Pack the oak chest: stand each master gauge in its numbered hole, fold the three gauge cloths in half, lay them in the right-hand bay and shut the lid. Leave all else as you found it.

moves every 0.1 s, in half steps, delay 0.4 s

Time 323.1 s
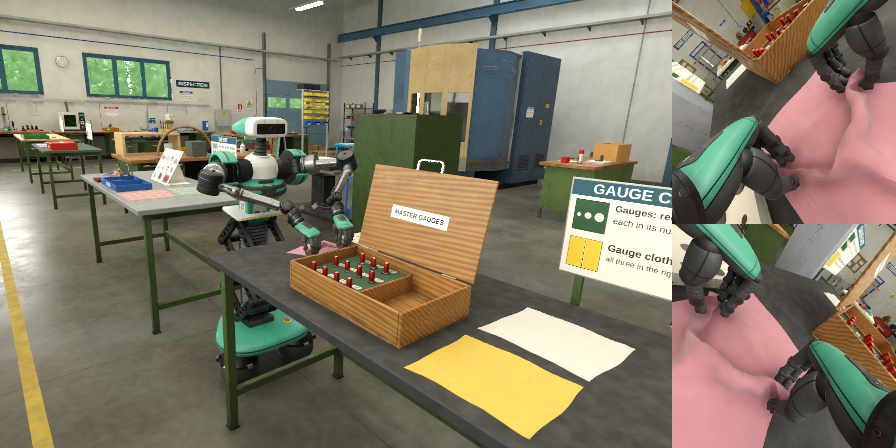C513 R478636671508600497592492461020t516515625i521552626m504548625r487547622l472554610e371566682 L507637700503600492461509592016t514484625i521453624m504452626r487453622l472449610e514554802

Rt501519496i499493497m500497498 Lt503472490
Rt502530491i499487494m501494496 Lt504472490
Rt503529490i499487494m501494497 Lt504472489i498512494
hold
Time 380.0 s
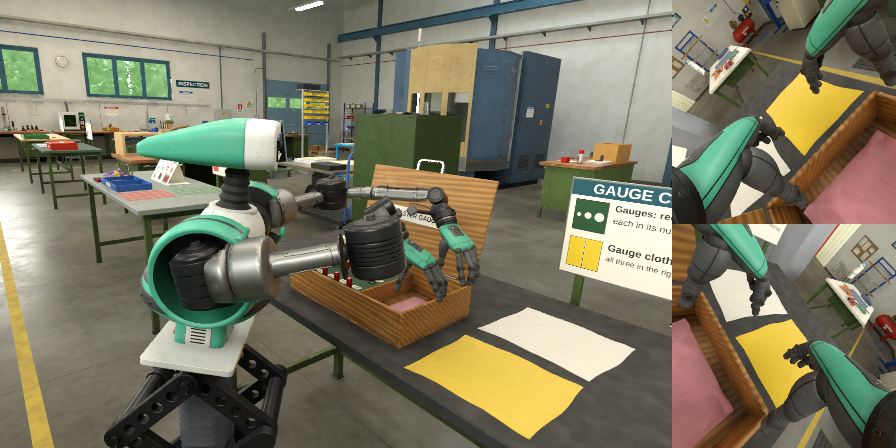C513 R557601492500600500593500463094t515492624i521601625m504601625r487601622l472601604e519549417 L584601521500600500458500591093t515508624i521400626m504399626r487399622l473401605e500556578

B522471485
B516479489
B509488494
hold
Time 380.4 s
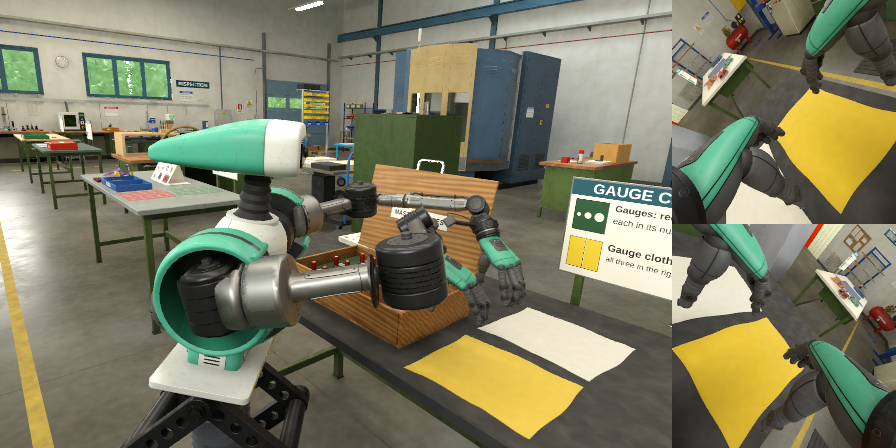C513 R572601464500600500590500457094t515492624i521601625m504601625r487601622l472601604e529549392 L601601491500600500464500593093t515508624i521400626m504399626r487399622l473401605e521556554

hold
hold
hold
hold
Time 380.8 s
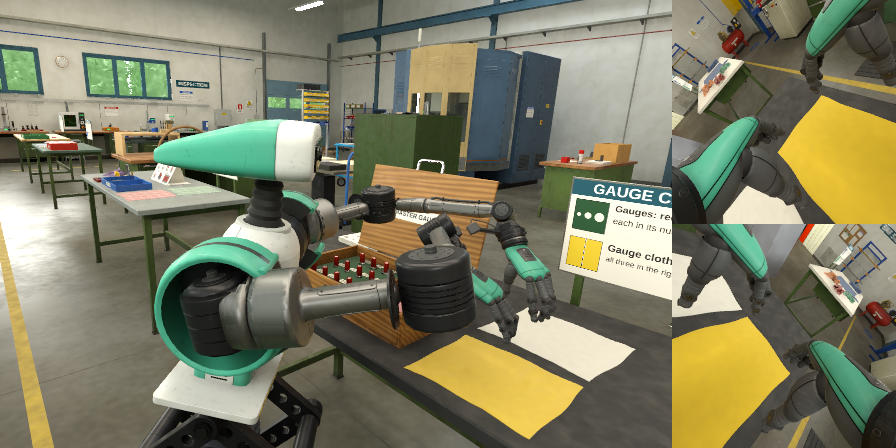C513 R579601450500600500589500455094t515492624i521601625m504601625r487601622l472601604e534549380 L609601476500600500467500595093t515507624i521400626m504399626r487399622l473401605e531556542

hold
hold
hold
hold
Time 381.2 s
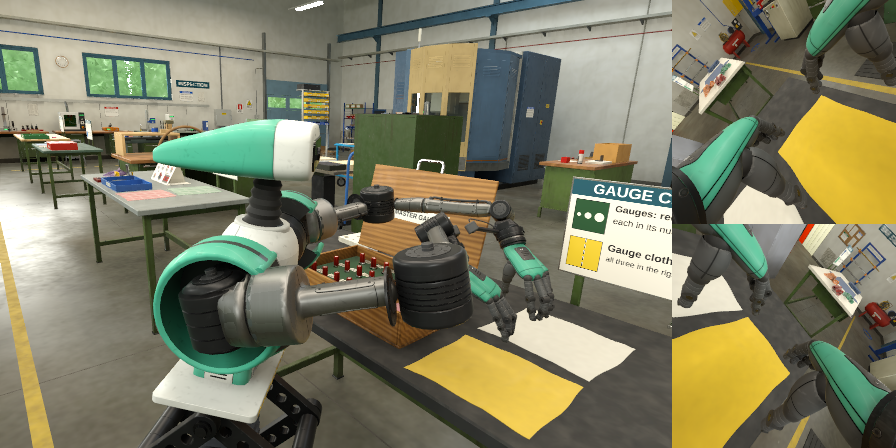C513 R578601451500600500589500455094t515492624i521601625m504601625r487601622l472601604e534549380 L608601478500600500467500595093t515508624i521400626m504399626r487399622l473400605e531556542

hold
hold
hold
hold
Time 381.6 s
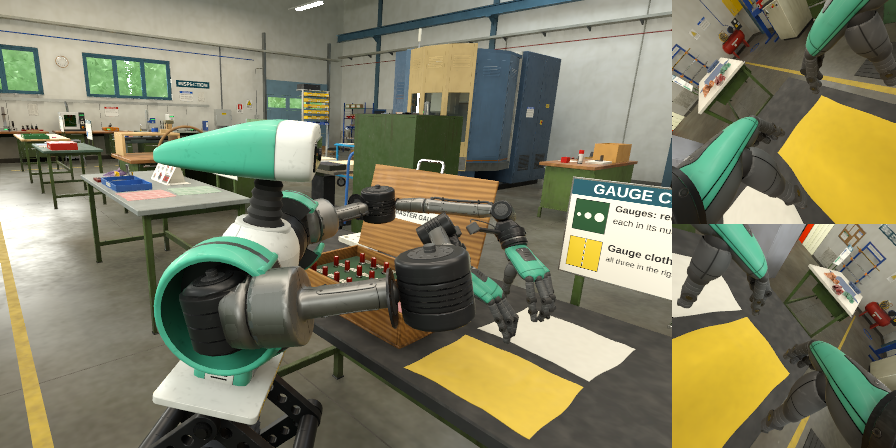C513 R578601451500600500589500455094t515492624i521601625m504601625r487601622l472601604e534549380 L608601477500600500467500595093t515508624i521400626m504399626r487399622l473400605e531556542

R500510500 L500510500
R501526502 L501526502
R504552502 L504552505
R507570502500502500500 L505570506500502500500
R507582502 L506584508
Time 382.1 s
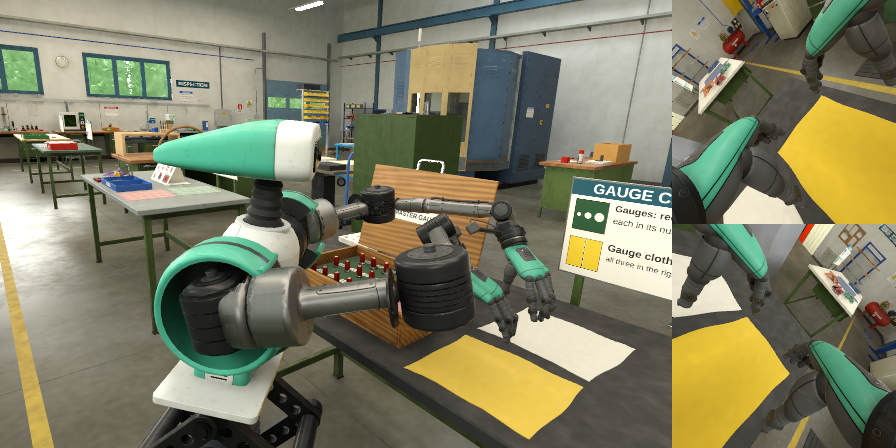C513 R578601451500600500589500455094t515492624i521601625m504601625r487601622l472601604e534549380 L608601477500600500467500595093t515508624i521400626m504399626r487399622l473400605e531556542

R508584504 L508586507500502500500e505530494
R507584502 L506586508e505528494
R507578502 L505578506
R504560502 L502560503500502500500
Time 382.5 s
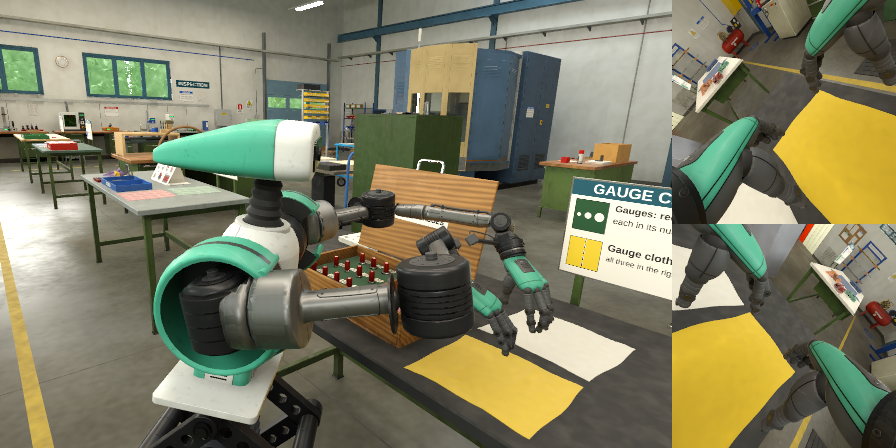C513 R579610451500600500589500454094t515492624i521601625m504601625r487601622l472601604e535553381 L609610478500600500468500595093t515508624i521400626m504399626r487399622l473400605e531560542

R501538502500502500500 L503536500
R498526501 L500526500
R497522500 L498524501
R500516500 L498516501
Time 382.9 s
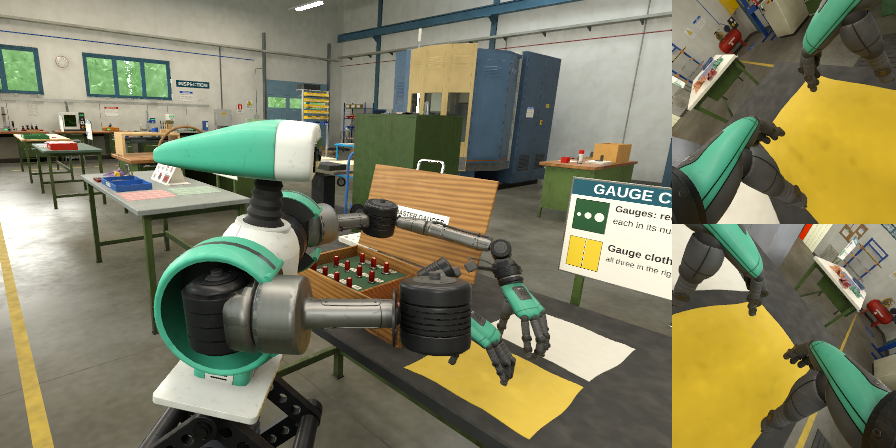C513 R580627452500600500589500454094t515492624i521601625m504601625r487601622l472601604e536561383 L610628479500600500469500595093t515508624i521400626m504399626r487399622l473400605e532566540

R500512500 L500510500
R500506500 L500504500
hold
hold
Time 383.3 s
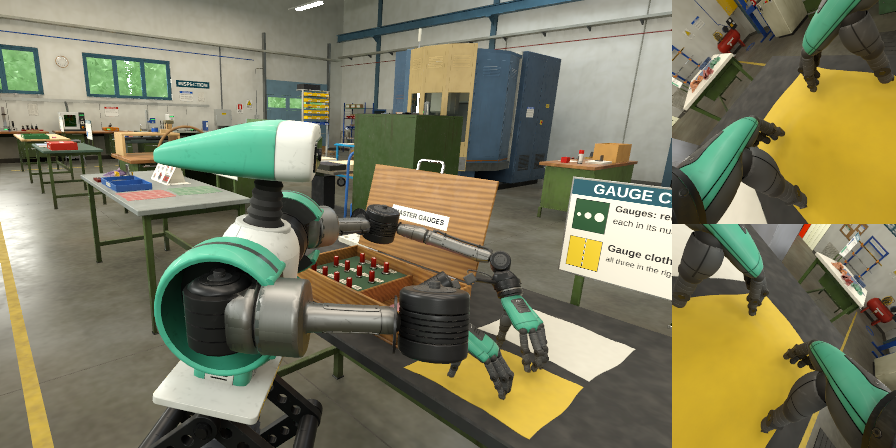C513 R581634452500600500588500453094t515492624i521601625m504601625r487601622l472601604e536565384 L610634479500600500470500595093t515508624i521400626m504399626r487399622l473400605e533570539

hold
hold
R500502500 L500502500
R500504500 L500504500
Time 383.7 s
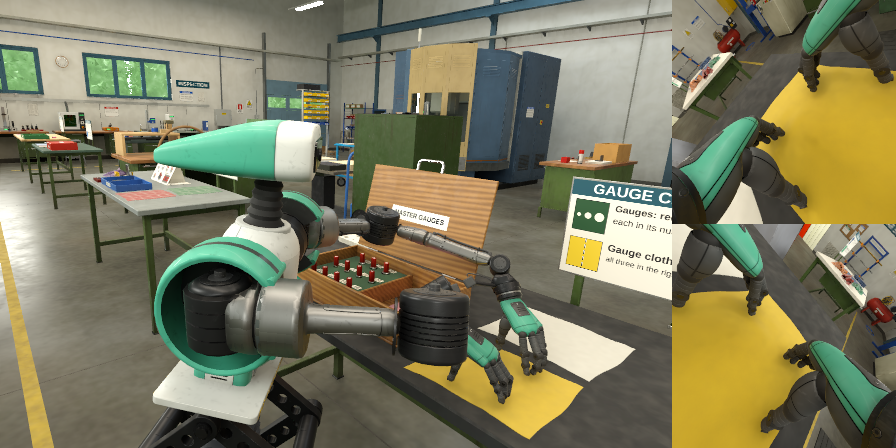C513 R581636452500600500588500453094t515492624i521601625m504601625r487601622l472601604e536566385 L610636480500600500470500595093t515508624i521400626m504399626r487399622l473400605e533570539

R500506500 L500506500
R500504500 L499506498
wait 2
R499502498 Lt500499500i500496499r500501500l499500500
Lt500495501i500499500m500501500r500504500l500502501
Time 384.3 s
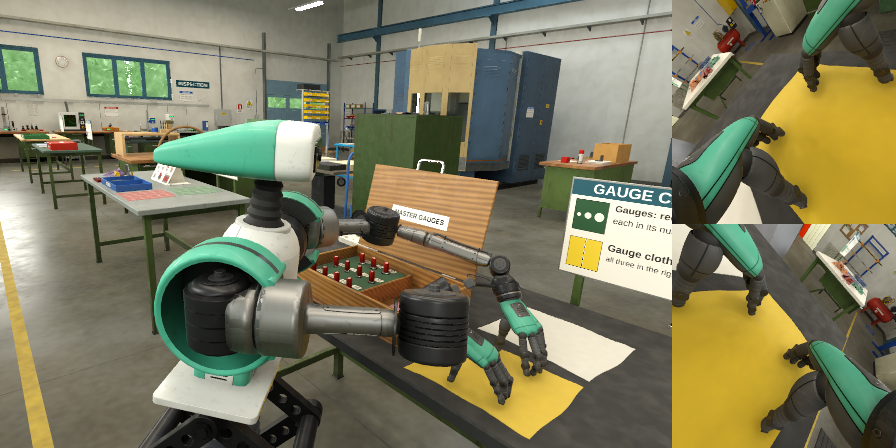C513 R581637452500600500588500453094t515492624i521601625m504601625r487601622l472601604e536566385 L610637480500600500470500595093t515508624i521400626m504399626r487399622l473400605e533571539

Lt500490502i500502501m500503500
Rm499501501 L500502500t500502500i500501500m500500499r500498500l500497498
L500504500499500498500t500505499m500499500
Lt500507498
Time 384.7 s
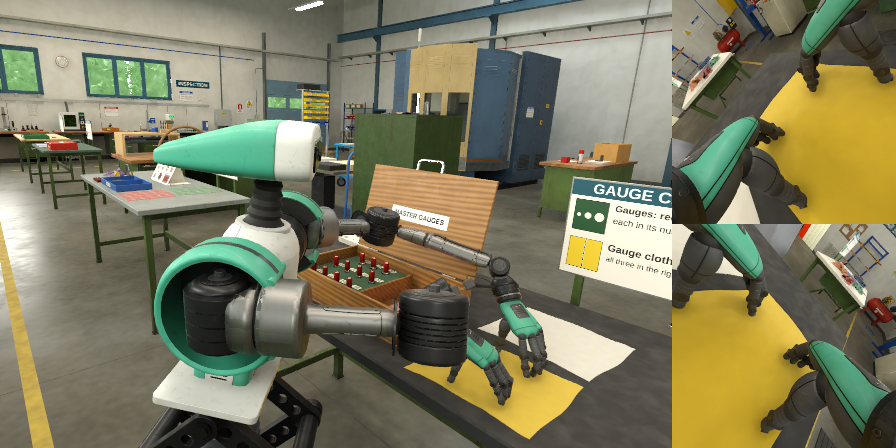C513 R581637452500600500588500453094t515492624i521601625m504601625r487601622l472601604e536566385 L610637479500600500470500595093t515507624i521400626m504399626r487399622l472401605e533571539

R500502500 Lt500506498i501495498
Li501494498
Lt500504499i501494497
Rt500503500i500497500m500498500r500498500 Lt500496500m500502500r500502500l499504502
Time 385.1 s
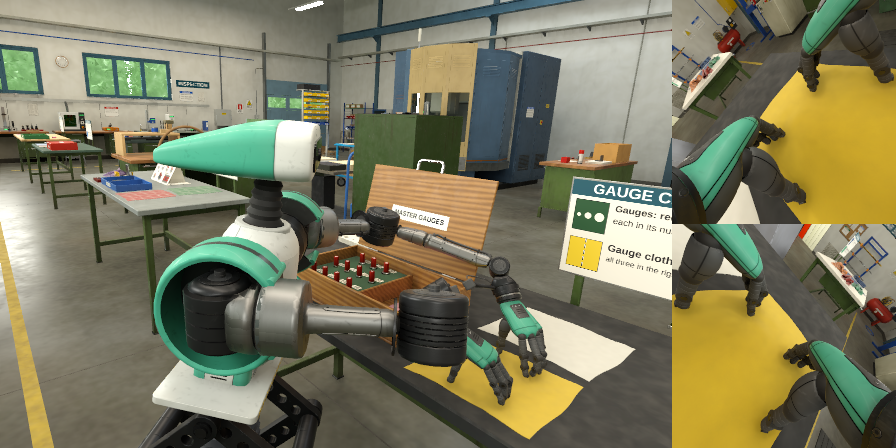C513 R581637452500600500588500453094t515492624i521601625m504601625r487601622l472601604e536566385 L610637479500600499470501595088t515504625i520403627m504399625r487399622l473402606e533571539

Rt500509500i500491500m500492500r500492500l500495502 Lt500489501i500502499m500508500r500507500l500509503
Rt500512500i500488500m500489500r500488500l500492504 Lt500485501i500506499m500512500r500511500l500512503
Rt500511500i500489500m500488500r500488500 Lt500486501m500512500r500511500l500510501
Rt500512500i500488500m500488500r500488500l500493503 Lt500487500i500505498m500512500r500511500l500506500
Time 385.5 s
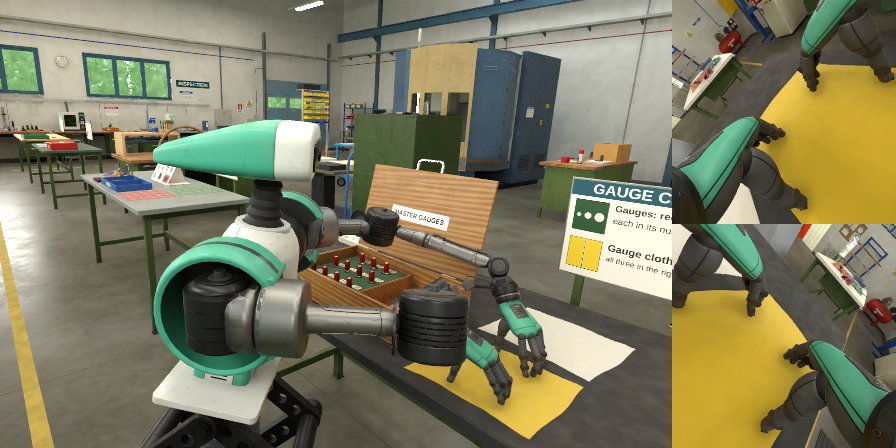C513 R581637452500600499588499453094t515492624i521601625m504601626r487601622l472601604e536566385 L610637479501600499470501595094t515509624i521402627m504398625r487398622l473402606e533571539

Rt500512500i500488500m500488500r500488500l500490502 Lt500487500i500507499m500512500r500511500l500505500
Rt500510500i500495500m500488500r500495500l500489501 Lt500488500i500511500m500512500r500510500
Rt500503500i500496500m500488500r500495500l500494500 Lt500490500i500512500m500505500r500505500
Rt500503500m500495500l500497499 Lt501495500i500505500m500504500r500503500
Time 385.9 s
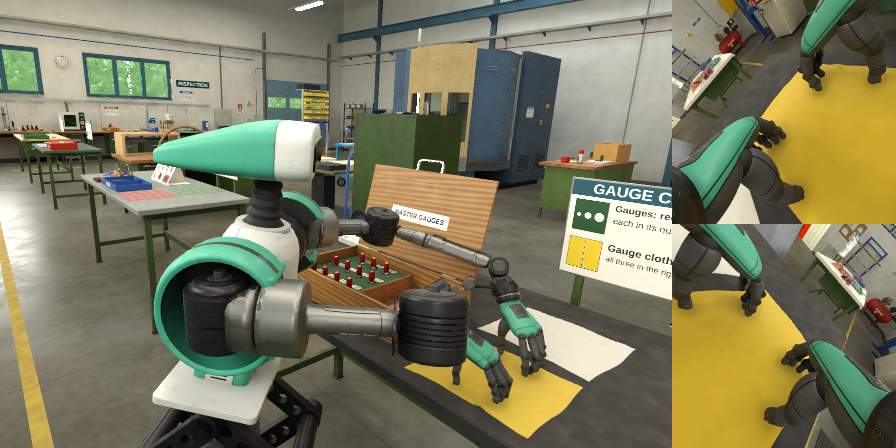C513 R581637452500600499588499453071t515505624i521587625m504594625r488588622l472593608e536566385 L610637479501600499470501595074t515498624i521408626m504410625r487411622l473416609e533571539

Rt500503500m500495500r500498500l500498500 Lt501496500i500505500
Rt500500499m500499500r500498500l500496500 Lt501494500i500503500r500505500l500504500
Rt501511498i500493499m500496499r500497500l500495500 Lt501482498i500508499m500505499
Rt501521496i500487498m500492499r500496500 Lt502471495i500513498m500509498r500504500l500504500
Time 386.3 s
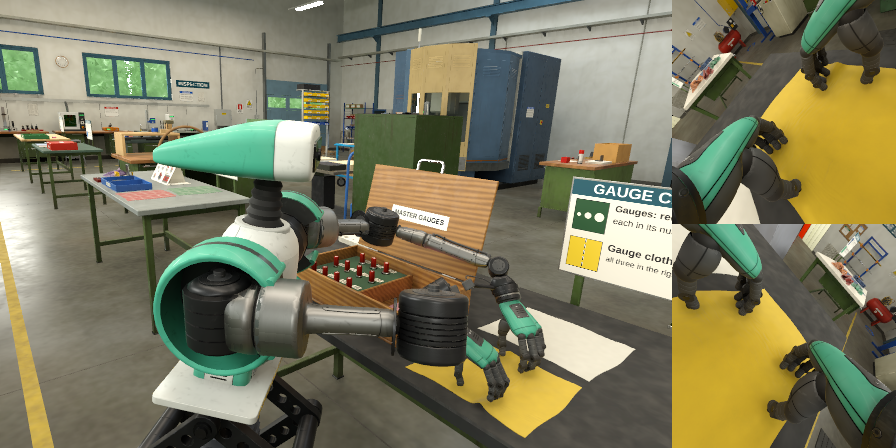C513 R581637452500600499588500453053t515513625i521578626m504584625r488579622l472582609e536566385 L610637480501600499470501595055t514490624i521420625m504420626r488421622l473420609e533571539

Rt502527494i500484497m500490498l500497500 Lt502470494i500514498m500510498r500504500l500504500
Rt499492502i500506501m500495501r500503500l500503500 Lt501483496m500508499r500507500l500507500
Ri500512502m500497501 Lt500499501m500506500r500509500l500509500
Rr500503500 Lt499506503i500502501r500508500l500508500
Ri500506500 Lt499507503i500500501m500503501r500506499l500506500
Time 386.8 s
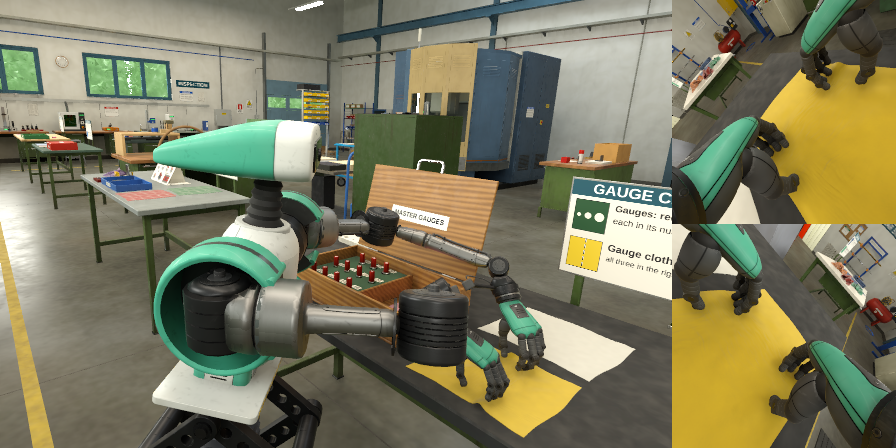C513 R581637452500600499588500453043t516520623i521573625m504583625r488575622l472577609e536566385 L610637480501600500470501595043t515483624i520426625m504424625r488426622l473424609e533571539

Rt500496500m499499500 L501500502t500506502r500504499l500504500
Ri500501500 Lm500502501r500504500l500504500
Rt500497500i500499500 Lt500503501
R500500500 L500500500m500502500r500502500
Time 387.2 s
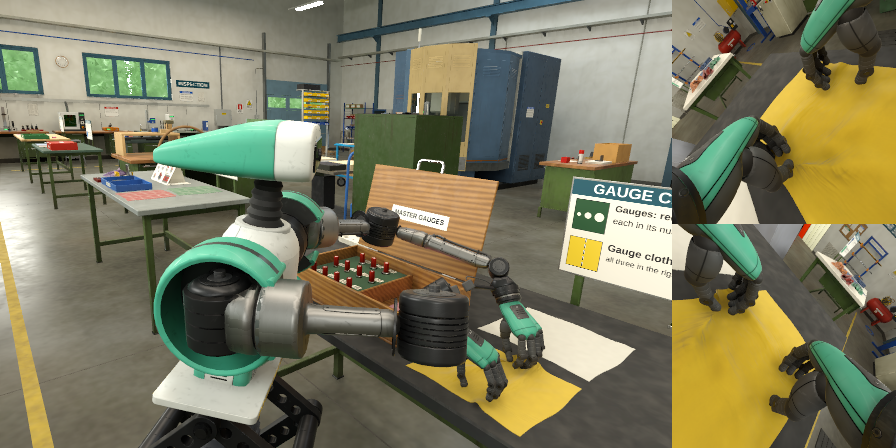C513 R581637452500600499588500453042t515519625i521575625m504577625r488577622l472579609e536566385 L610638479501600499470501595012t516464621i520438624m504435624r488436622l472434609e533571539

Li500501501l500501500
Lr500501500l500501500
Rt500501500 Lm500502500r500501500l500501500
Lt500499500i500502500m500502500r500502500l500502500
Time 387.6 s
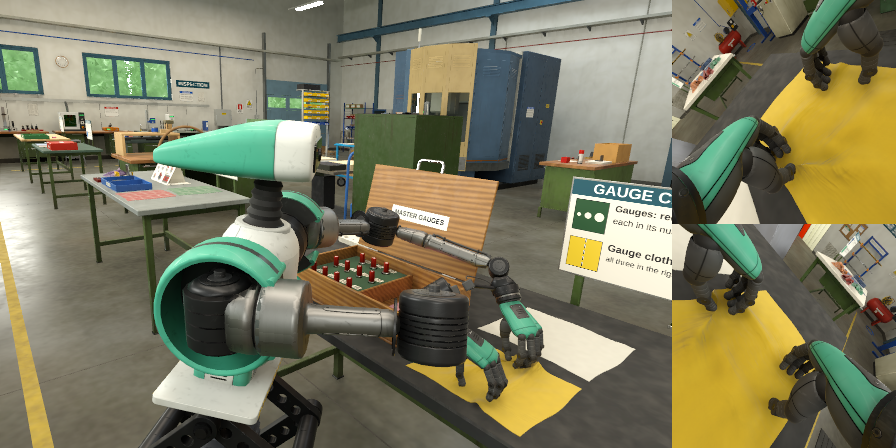C513 R581637452500600500588500453046t515516624i521577625m504577625r488577622l472579609e536566385 L610637479501600499470501595017t516469623i520437624m504436625r488441622l472439609e533571539

Lt500500501
Rm501499500 Lr500502500
Lm500501500l500501500
Lr500502500l500502500
Lm500501500
R500494500 L498496501i500502500m500501500
R500484500 L498486501r500501500
R500478500 L500480500m500501500l500501500
